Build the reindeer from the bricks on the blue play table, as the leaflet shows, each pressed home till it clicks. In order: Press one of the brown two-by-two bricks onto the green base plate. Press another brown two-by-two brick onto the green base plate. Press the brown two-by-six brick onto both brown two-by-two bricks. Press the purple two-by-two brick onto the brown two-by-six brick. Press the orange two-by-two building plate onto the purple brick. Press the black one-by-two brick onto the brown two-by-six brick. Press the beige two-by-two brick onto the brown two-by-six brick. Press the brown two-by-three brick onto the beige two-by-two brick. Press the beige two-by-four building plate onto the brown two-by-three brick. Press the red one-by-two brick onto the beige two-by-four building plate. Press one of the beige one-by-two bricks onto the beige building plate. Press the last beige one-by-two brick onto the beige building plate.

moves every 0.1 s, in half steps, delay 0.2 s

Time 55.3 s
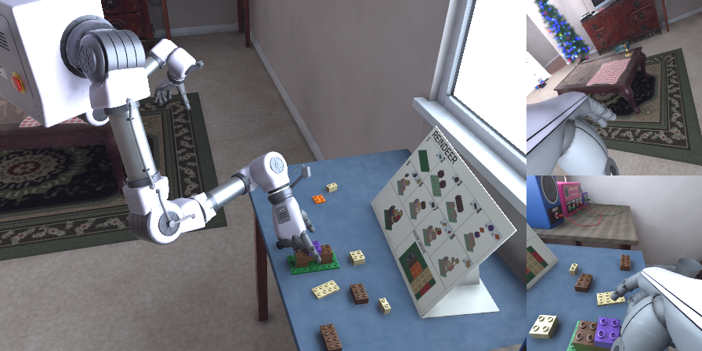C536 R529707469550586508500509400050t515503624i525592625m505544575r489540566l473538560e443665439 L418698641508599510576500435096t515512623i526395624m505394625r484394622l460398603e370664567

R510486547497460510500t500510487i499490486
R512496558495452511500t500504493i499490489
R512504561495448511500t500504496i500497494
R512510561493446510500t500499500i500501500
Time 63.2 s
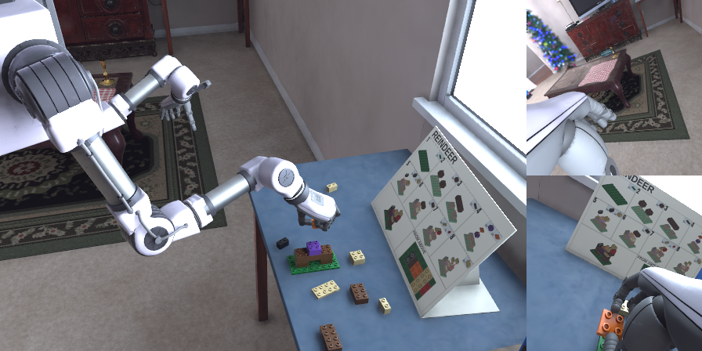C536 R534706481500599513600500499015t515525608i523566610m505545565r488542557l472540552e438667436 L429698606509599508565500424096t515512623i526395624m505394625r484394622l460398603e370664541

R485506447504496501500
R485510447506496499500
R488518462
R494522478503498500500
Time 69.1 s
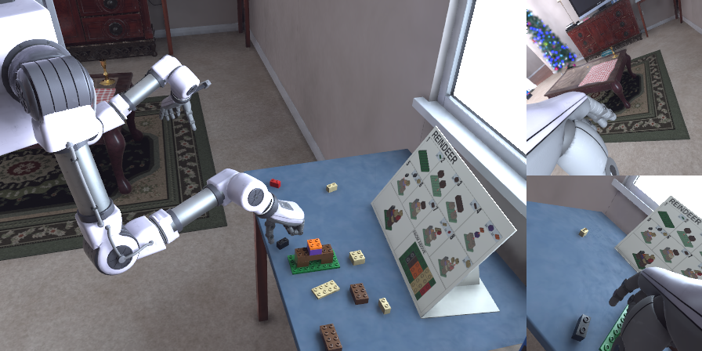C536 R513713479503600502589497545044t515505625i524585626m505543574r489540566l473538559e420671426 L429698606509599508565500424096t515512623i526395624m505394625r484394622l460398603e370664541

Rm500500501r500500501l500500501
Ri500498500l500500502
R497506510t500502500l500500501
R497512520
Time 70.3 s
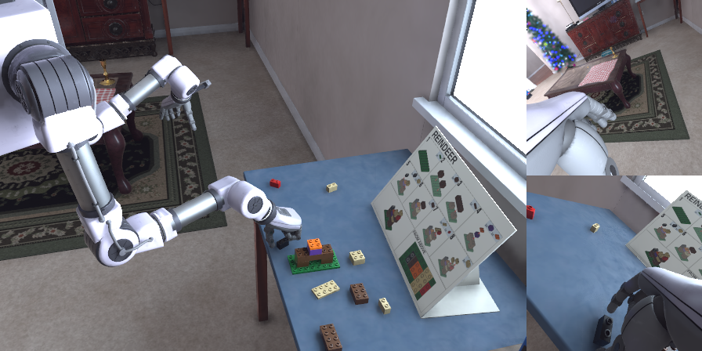C536 R512723484502600502589497545028t515514625i523570626m505544575r489540566l473538560e419671432 L429698606509599508565500424096t515512623i526395624m505394625r484394622l460398603e370664541

Rt499505500i499495500
Rt499505500i499495500
Rt500505500i500494500
Rt500506500i499494500
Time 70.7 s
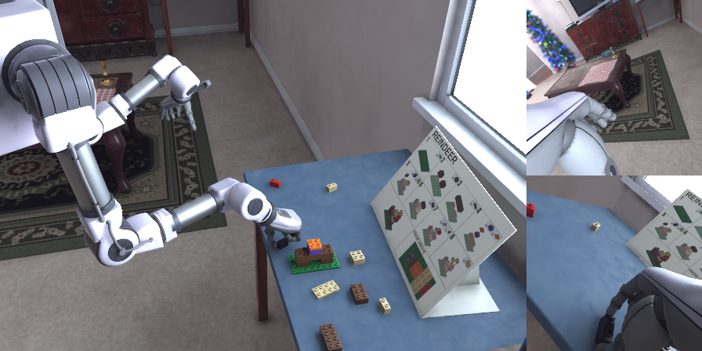C536 R512723484502600502589497545020t515519625i522564626m505544575r489540566l473538560e419671432 L429698606509599508565500424096t515512623i526395624m505394625r484394622l460398603e370664541

Rt501506499i500494498m500500499
Rt501515496i499486494m500500497r500500497l500500498
R500494500t502524493i498478490
R500484500t503525493i498477490m500500497r500500497l500500497
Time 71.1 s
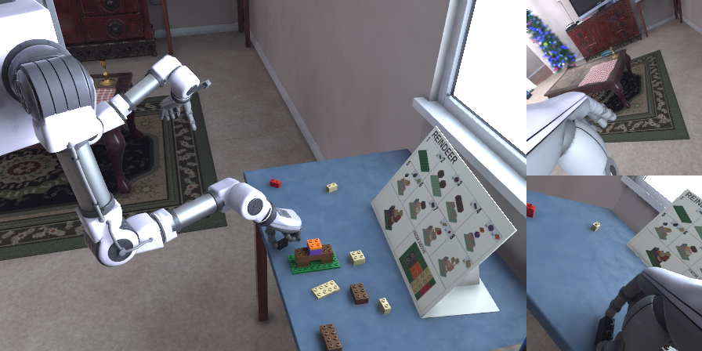C536 R512723484502600502589497545017t514521625i522562626m505544574r489540566l473538559e419671432 L429698606509599508565500424096t515512623i526395624m505394625r484394622l460398603e370664541

R503470500500498500500t504526493i498477490m500500497r500500497
R507460498500492500500t505525493m500500497r500500497l500500498
R520450490500480500500m500500497l500500498
R535442483499466502500t506525493m500500497r500500497l500500498
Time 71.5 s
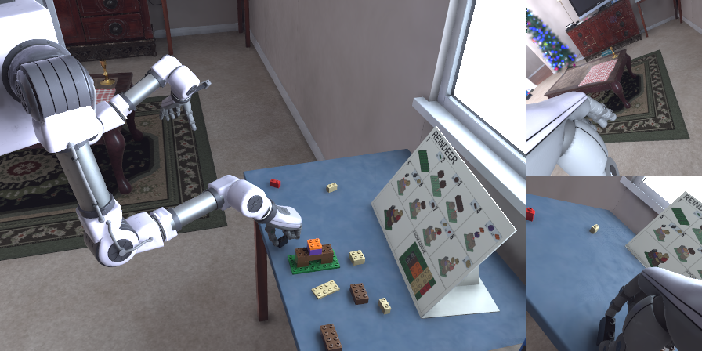C536 R512719484502600502589497546016t512522624i522562625m505544570r489540562l473538557e420671431 L429698606509599508565500424096t515512623i526395624m505394625r484394622l460398603e370664541

R548442478499454502500
R554450477499446502500i498476490m500500497r500501497l500501498
R554458477500444500500
R555464476500444500500m500500497r500501498l500501498
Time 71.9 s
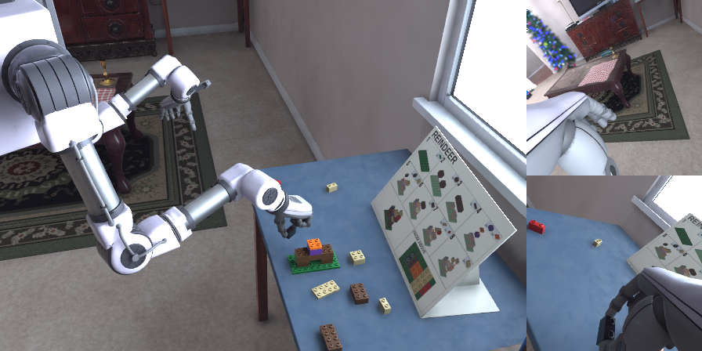C536 R520707481502600502573498568016t513522624i522562625m505544567r489540559l473538554e436667420 L429698606510599508565500424096t515512623i526395624m505394625r484394622l460398603e370664541

R555472476499444502500
R555478476499446502500
R554488477500446500500t506525493m500501499r500502499l500501499
R551502478500448500500
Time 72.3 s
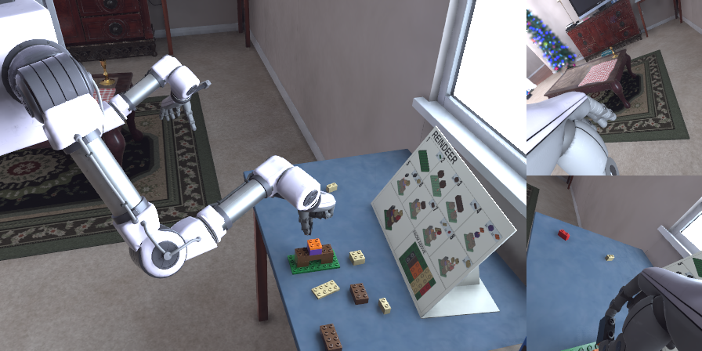C536 R531700476500600501539499592016t513522624i522562625m505544564r488541557l473539552e456657414 L429698606510599508565500424096t515512623i526395624m505394625r484394622l460398603e370664541

R537528483500460500500
R523548489500476500500
R508550496500488500500
R503536500
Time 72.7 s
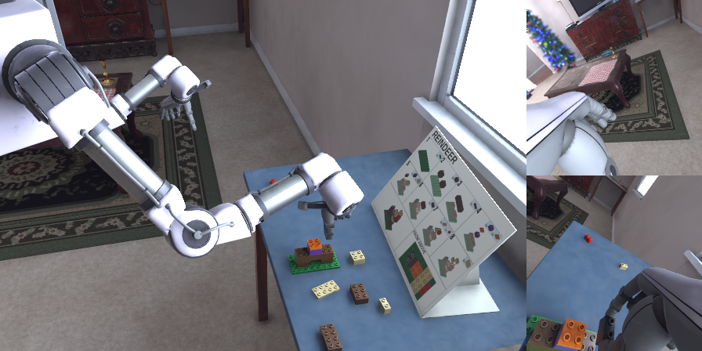C536 R541703472500600501507499600016t514522624i522562625m505545563r488543556l472540552e467650421 L430698606510599508565500424096t515512623i526395624m505394625r484394622l460398603e370664541

R500518500
R500506500
hold
R500500500
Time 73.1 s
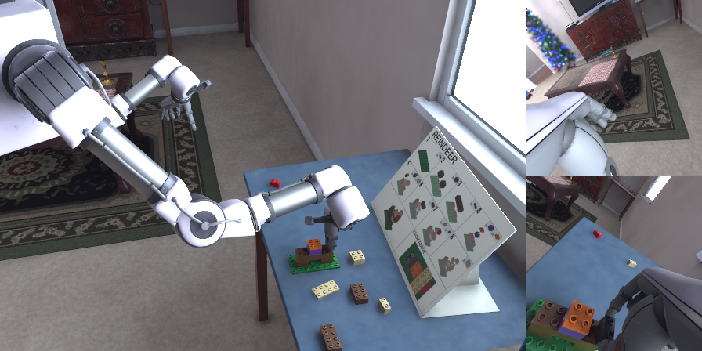C536 R542710471500600501503499600016t514522624i522562625m505545563r488543556l472540552e468650423 L429698606509599508565500424096t515512623i526395624m505394625r484394622l460398603e370664541

hold
R501504498508498506500
R507506498515496511500
R508504496515498513500
R506502499512500514500
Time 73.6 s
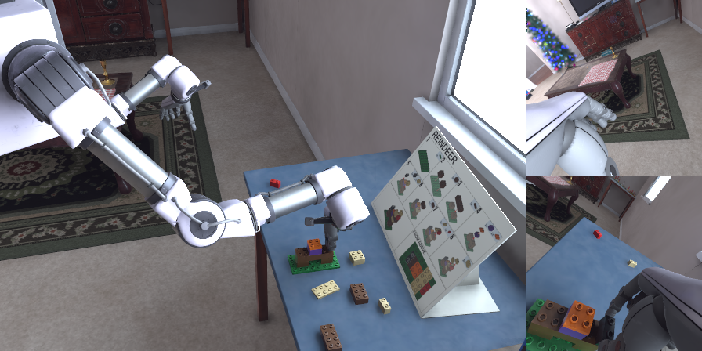C536 R542710471497600505502495600016t514522624i522562625m505545563r488543556l472540552e470648424 L429698606509599508565500424096t515512623i526395624m505394625r484394622l460398603e370664541

R503504500508500513500
R503502500506500509500
R500502503504500505500
R499502504500500503500
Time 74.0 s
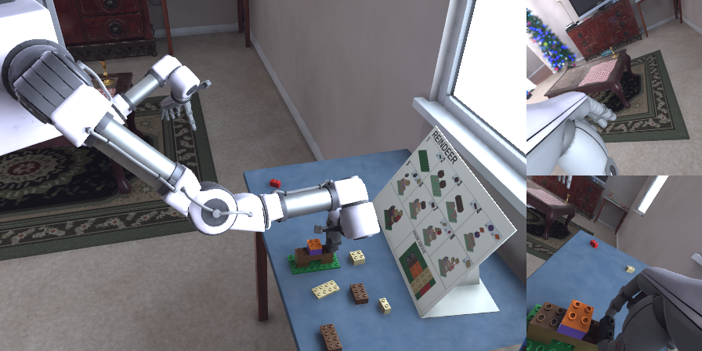C536 R543711471487598514503487599016t514522624i522562625m505545563r488543556l472540552e476643428 L429698606509599508565500424096t515512623i526395624m505394625r484394622l460398603e370664541

R497502508492500501500
R497502508484500501500
R495504506484498501500
R496502502490500497500
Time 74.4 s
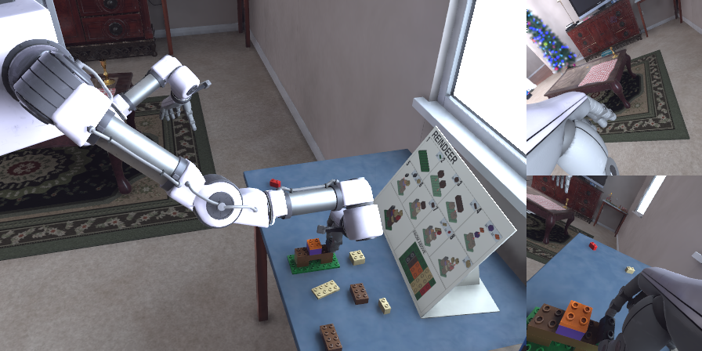C536 R542711472486599509503492600016t514522624i522562625m505545563r488543556l472540552e476643430 L429698606509599508565500424096t515512623i526395624m505394625r484394622l460398603e370664541

R493502500494500491500
R490502497497500483500
R492502497501500481500t507525493l500501499
R494504498505500484500
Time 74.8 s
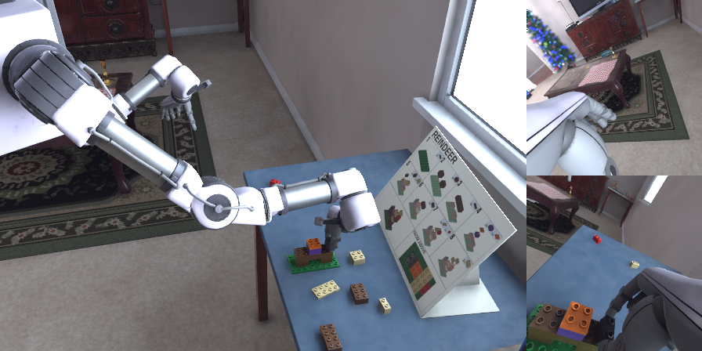C536 R541711472492600503502497600016t514522624i522562626m505545563r488543556l472540552e471648428 L429698606509599508565500424096t515512623i526395624m505394625r484394622l460398603e370664541

R496508499503500490500
R494512498
R494516498
R492518497
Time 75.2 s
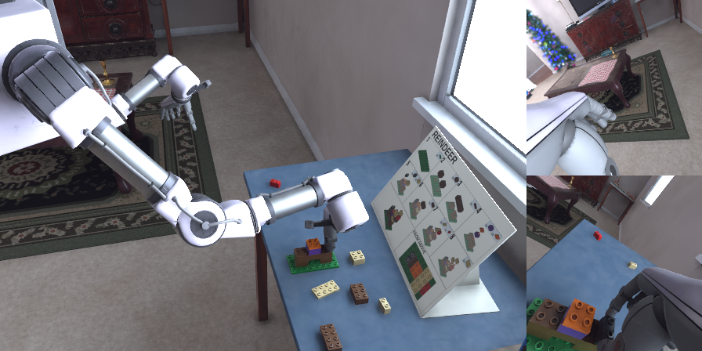C536 R541711472500600505502495600016t515522624i522562626m505545563r488543556l472540551e468650424 L429698606510599508565500424096t515512623i526395624m505394625r484394622l460398603e370664541

R491518498
hold
R491518498
hold
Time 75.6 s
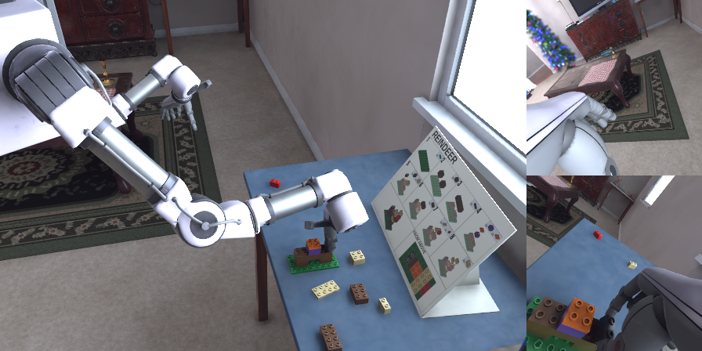C536 R541712472500600504502496600017t516522624i522562626m505545563r488543556l472540551e467651424 L430698606510599508565500424096t515512623i526395624m505394625r484394622l460398603e370664541

Rt504525493
hold
Rt503519496i499481493
R498506499502498501500t501507499i499494498
R500500500502496501500t501500500i500501500
R500500500500496500500t500499500
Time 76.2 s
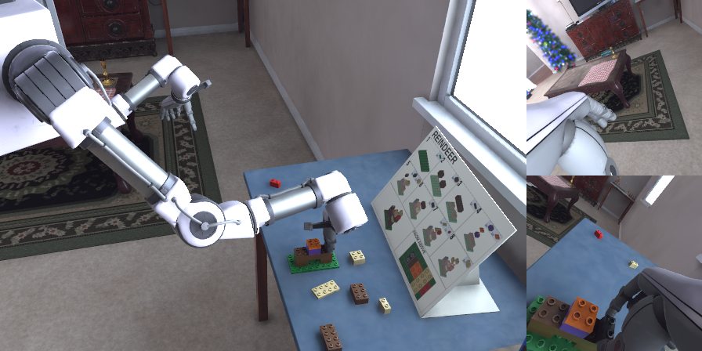C536 R541712472500600505501495600017t515522624i522562626m505545563r488543556l472540551e468650424 L429698606509599508565500424096t515512623i526395624m505394625r484394622l460398603e370664541

R500496500
R500486500t500499500i500500499
R501476498t500498500i500502500
R501468498t500494500i501509500m500499503r500499503l500499502
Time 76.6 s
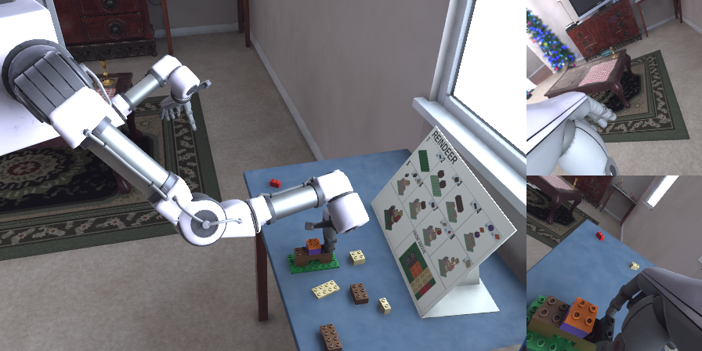C536 R541711472500600505500495600020t515520624i522564626m505545563r488543556l472540551e468650424 L429698606509599508565500424096t515512623i526395624m505394625r484394622l460398603e370665541

R504464498500506503500t500492500i501514500m500500506r500498506l501498505
R510472497498520509500t500491500i502514500m500500506r500497507l501497506
R516482495498532513500t500490500i501512500m500500506r500498506l500498506
R522490494501544516500t500492500i501509500m500499505r500499504
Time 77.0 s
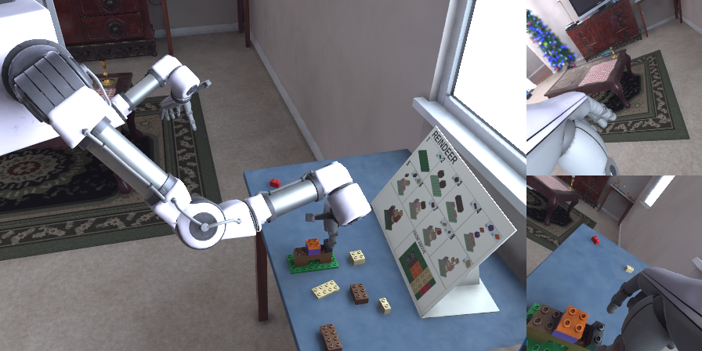C536 R542704472497600504506496600034t515512624i523577626m505544568r489541561l473538555e468649421 L429698606509599508565500424096t515512623i526395624m505394625r484394622l460398603e370664541

R523496492503550517500t500496500m500499505r500500503l500500503
R523502489501552518500
R523504489504552518500t500502500
R523506489505552516500
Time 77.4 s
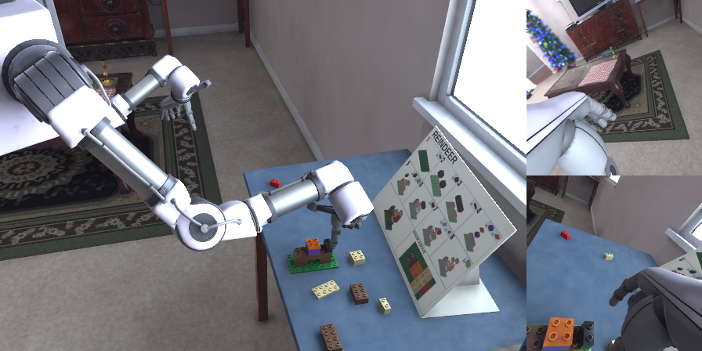C536 R547703470485599509545499589044t515505624i524585626m505543574r489540566l473537559e468649420 L429698606509599508565500424096t515512623i526395624m505394625r484394622l460398603e370664541

R524508488508552516500
R524510488508552516500
R521512488509552514500
R521514488512552514500
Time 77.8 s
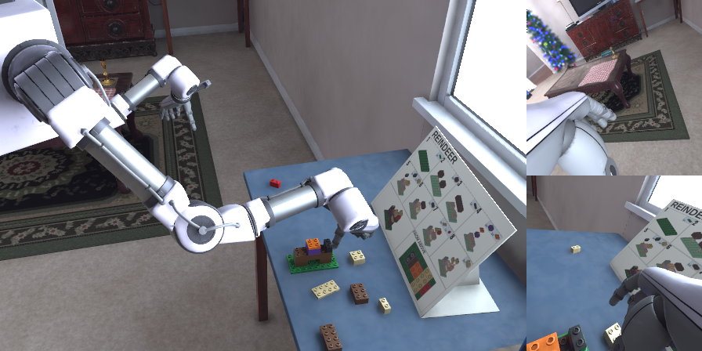C536 R552705468479595521576502565043t515507624i524586626m505543574r489540566l473537560e467650418 L429698606509599508565500424096t515512623i526395624m505394625r484394622l460398603e370664541

R518514489513552512500
R519518487515554511500
R518520489516552509500
R517522490515544506500
